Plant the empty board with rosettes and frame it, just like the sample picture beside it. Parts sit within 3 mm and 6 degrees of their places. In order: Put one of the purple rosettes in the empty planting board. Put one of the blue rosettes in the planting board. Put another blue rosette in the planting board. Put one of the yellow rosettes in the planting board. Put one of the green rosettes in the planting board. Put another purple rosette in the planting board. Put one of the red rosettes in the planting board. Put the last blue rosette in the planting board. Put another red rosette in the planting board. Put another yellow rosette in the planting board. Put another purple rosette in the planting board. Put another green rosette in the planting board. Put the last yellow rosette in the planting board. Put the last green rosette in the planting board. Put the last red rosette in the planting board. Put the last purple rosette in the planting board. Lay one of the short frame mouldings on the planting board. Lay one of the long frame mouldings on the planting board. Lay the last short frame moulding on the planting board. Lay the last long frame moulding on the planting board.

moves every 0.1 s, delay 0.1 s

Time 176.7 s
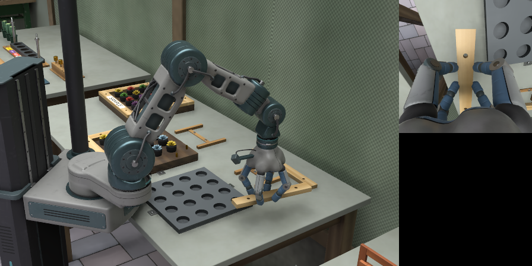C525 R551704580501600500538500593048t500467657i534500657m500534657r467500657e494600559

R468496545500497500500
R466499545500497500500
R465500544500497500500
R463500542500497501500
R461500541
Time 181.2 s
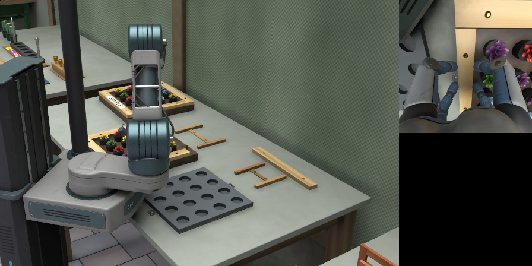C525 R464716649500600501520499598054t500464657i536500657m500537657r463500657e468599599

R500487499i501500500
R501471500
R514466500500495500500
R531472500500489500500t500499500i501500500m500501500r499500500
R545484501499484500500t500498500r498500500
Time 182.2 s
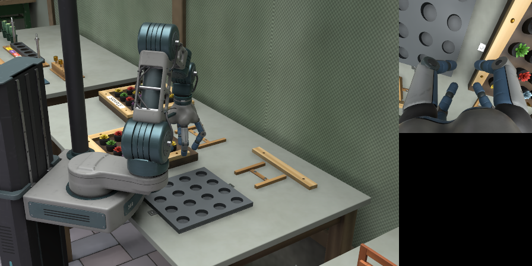C525 R495702650500600500482500598060t500461658i540500658m500539658r461500658e478597592

R553500501500482499500e520512506
R553500500500482499500
R553500499500482499500
R553500501500482499500
R553500501500482500500
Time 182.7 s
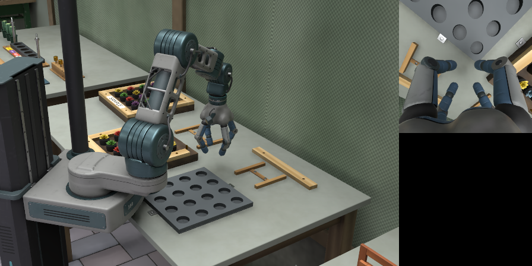C525 R523702650500600500450500587060t500461658i540500658m500540658r461500658e489602595

R553500500500481500500
R553500500501481499500
R552500501501482499500
R552500501500482499500
R553500501500482499500
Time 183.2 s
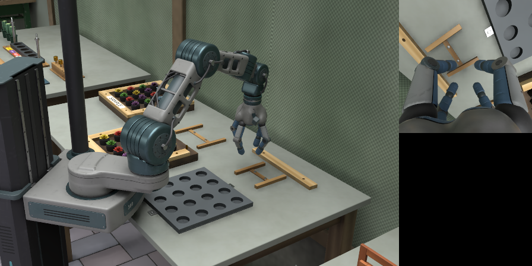C525 R551702651499600500424499565060t500461658i540500658m500540658r461500658e504611601

R553501501500482499500
R553501500500482499500
R549509500500481499500
R544520501500482499500
R529528501500486499500
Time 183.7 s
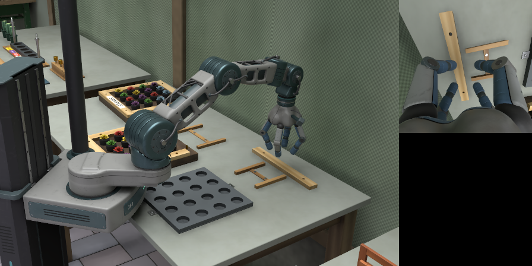C525 R576704651499600500408499540060t500461658i540500658m500540658r461500658e519626609

R513531501501491499500
R502522501501495498500
hold
R499501501500500499500
hold
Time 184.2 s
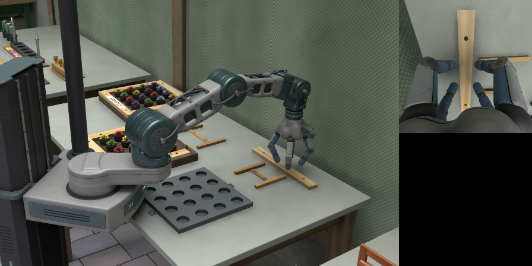C525 R584715651500600500403500525060t500461658i540500658m500540658r461500658e525636612

R500500500
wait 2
R494502509t500496500i503500500m500503500r496500500
R489504518
R487505524
R488505522
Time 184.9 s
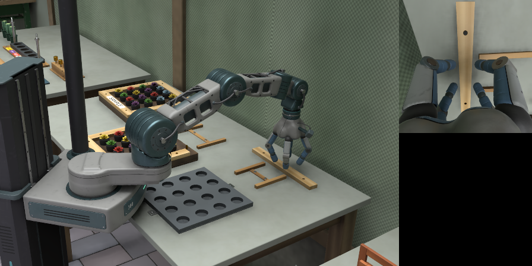C525 R581716655500600500403500525064t500458658i542500658m500541658r458500658e523636614

R488505521
R488506520
R492508513
R497510505
R500511499
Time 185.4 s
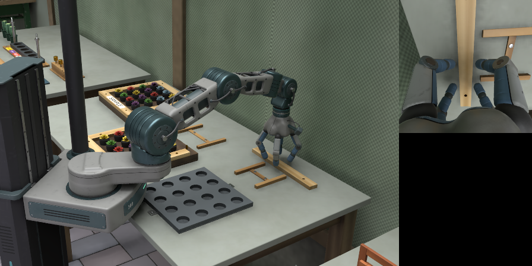C525 R575719665500600500403500525067t500457658i543500658m500542658r457500658e521638621

R500509499
R500505500
R500502500
hold
hold
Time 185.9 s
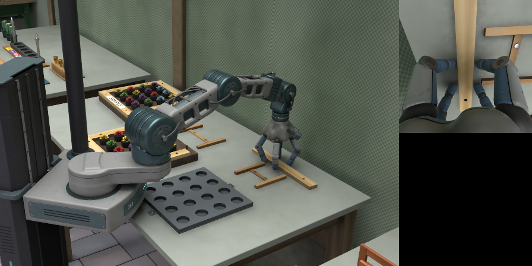C525 R575723665500600500403500525067t500457658i543500658m500542658r457500658e521640621

hold
Rt500506500i494500500m500494500r506500500
hold
Rt500506500i494500500m500494500
Rt500506500i494500500m500494500r506500500
Rt500506500i494500500m500494500r506500500
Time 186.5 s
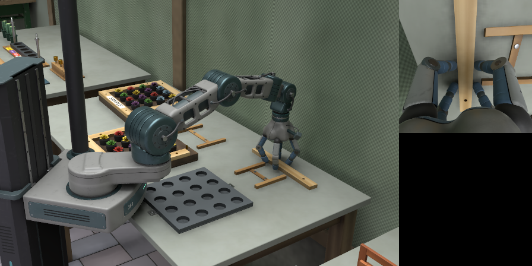C525 R575723665500600500403500525056t500462658i538500658m500537658r462500658e521640621

Rt500501500i497500500m500497500r506500500
Rt500504498i494500498m500493498r505500498
Rt500510496i485500494m500485494r514500495
Rt500516494i477500490m500476490r522500491
Rt500516494i476500489m500476489r523500490
R500492500i477500490m500477490
R500479500e499494498
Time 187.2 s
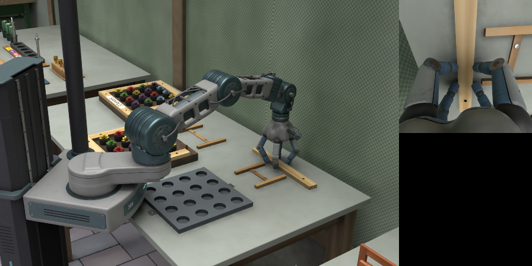C525 R575723665500600500403500525047t500467657i533500657m500533657r466500657e521640621

R499464500e497487497
R497452501e494481497
R485454506
R468468515
R454484521500499501500
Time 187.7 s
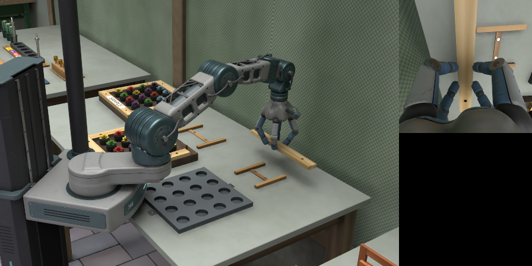C525 R573705666500600500403500525047t500467657i533500657m500533657r466500657e518631620

R449494524
R448499523500499500500
R448500524
R448499524
R448499524499499501500
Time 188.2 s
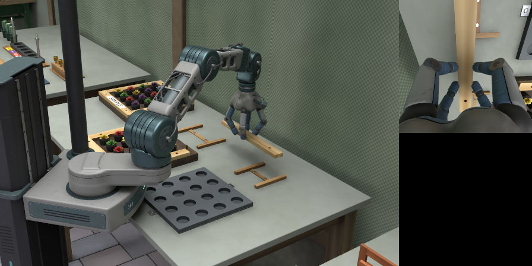C525 R544701679501600501403501524047t500467657i533500657m500533657r466500657e505621621

R447500524
R447500524500499501500e478497509
R448499524500499500500
R449499523500499500500
R448500525
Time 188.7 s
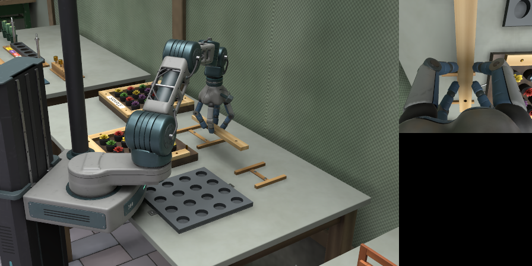C525 R516701692501600500403501523047t500467657i533500657m500533657r466500657e492617626

R448500525500499501500
R448499524
R448499524500499500500
R449502524
R450507523500499500500
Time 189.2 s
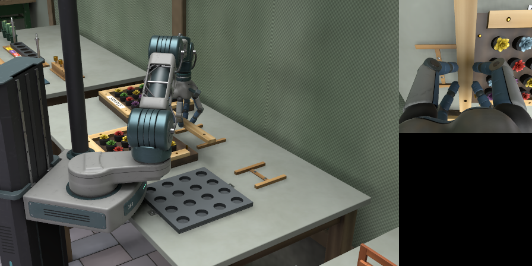C525 R489701704500600500402500521047t500467657i533500657m500533657r466500657e480616635

R462514517
R480521509
R495519502
R500510499
hold
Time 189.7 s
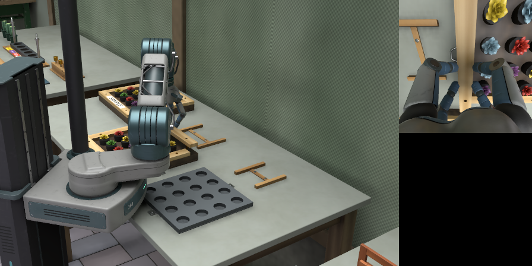C525 R475709710500600500402500521047t500467657i533500657m500533657r466500657e472620642

hold
R501500500
hold
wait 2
R500501500
R500503501500499500500
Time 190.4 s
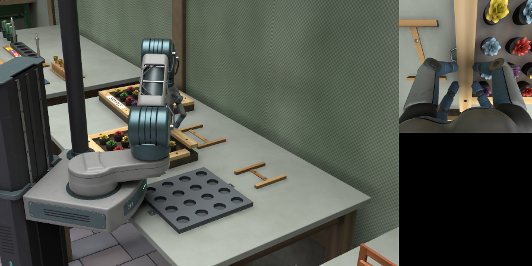C525 R476709710500600500402500520047t500467657i533500657m500533657r466500657e473620642

R500504501
R500504500
R500504500
R500505500
R500505500
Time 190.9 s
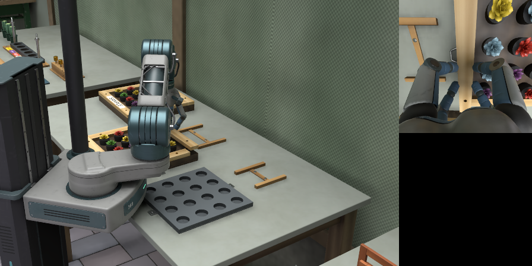C525 R476711710500600500402500520047t500467657i533500657m500533657r466500657e473621643

R500505499
R501506500
R501507500
R501506500e501506499
R501505500
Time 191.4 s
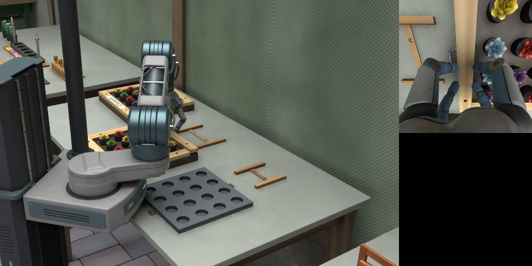C525 R475715710500600500402500520047t500467657i533500657m500533657r467500657e473622644

R501504500
hold
hold
R501500500
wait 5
Rt500507498i488500496m500488496r512500496
Rt500499500i499500500m500499500r501500500
Rt500498500i502500500m500502500r498500500
Rt500496500i504500500m500504500r496500500
hold
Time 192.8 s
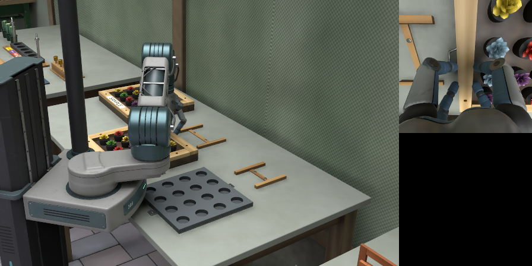C525 R475716710500600500402500520051t500465657i536500658m500535658r465500657e473624643

hold
hold
Rm500501500
R500490500
R500473500m500501500
R501459496
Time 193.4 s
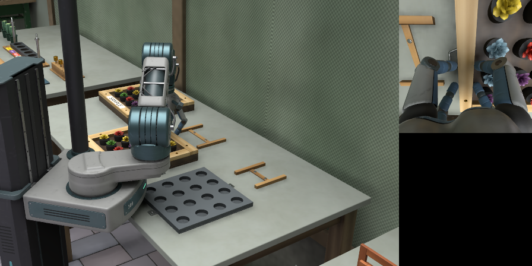C525 R476715710500600500402500520057t500462657i538500657m500538657r462500657e473623643

R502452488t500499500i501500500m500501500r499500500
R505455477
R507464464m500501500
R510475454
R511484449t500499500
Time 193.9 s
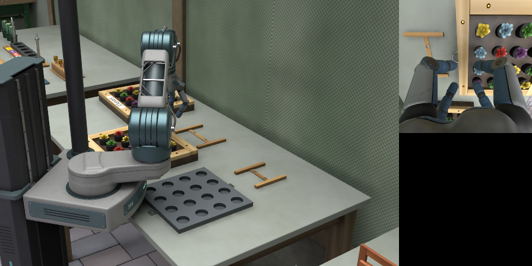C525 R477694704500600500402500520058t500461657i539500657m500539657r461500657e474611631

R511491447
R511495446
R511497446
R511498446
R511497446
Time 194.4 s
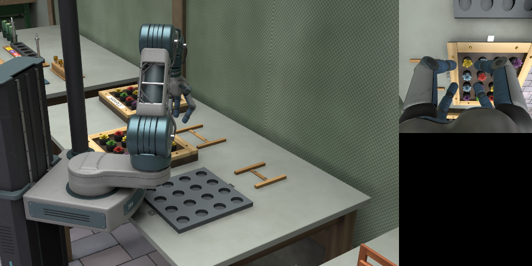C525 R484688674500600501402500520060t500460657i539500657m500539658r461500657e476600605

R511497446
R511497446
R511497446
R512497446
R512497447
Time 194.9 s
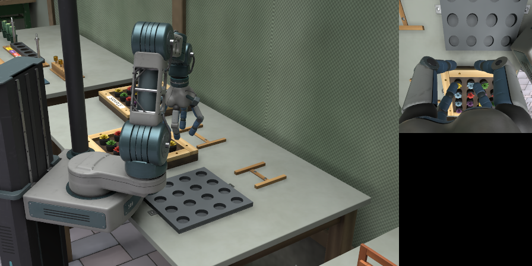C525 R490686645500600501402500520060t500460657i539500657m500539658r461500657e474593580

R511497447
R511497446
R511497446
R511497447
R511497447
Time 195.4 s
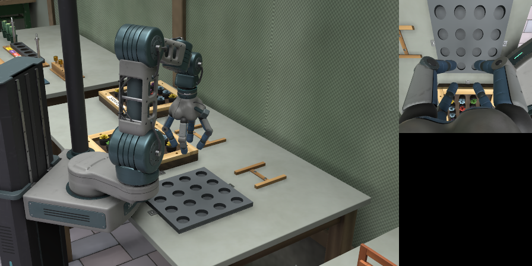C525 R497685617500600501402500520060t500460657i539500657m500539658r461500657e467590557

R512497446
R512497446
R511497447
R510497452
R508497460
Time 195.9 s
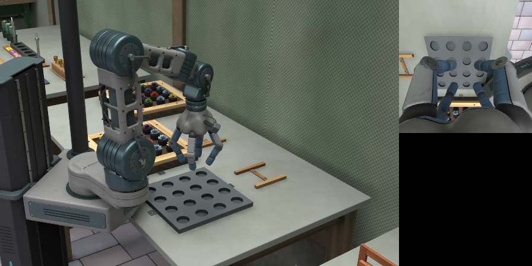C525 R503683588500600501402500520060t500460657i539500657m500539658r461500657e456590542

R506499473
R503500488
hold
hold
hold
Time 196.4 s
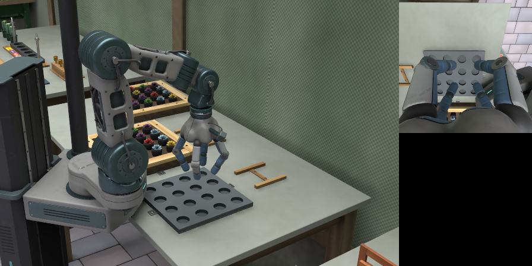C525 R506683576500600500402500520060t500460657i539500657m500539658r461500657e451590539

hold
hold
hold
hold
hold
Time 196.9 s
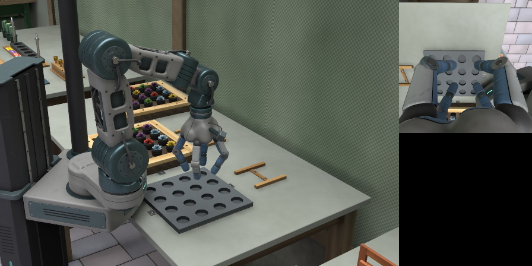C525 R506683576500600500402500520060t500460657i539500657m500539658r461500657e451590539

hold
hold
hold
hold
hold
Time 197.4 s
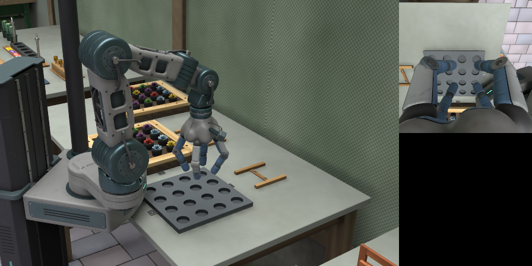C525 R506683576500600500402500520060t500460657i539500657m500539658r461500657e451590539

done
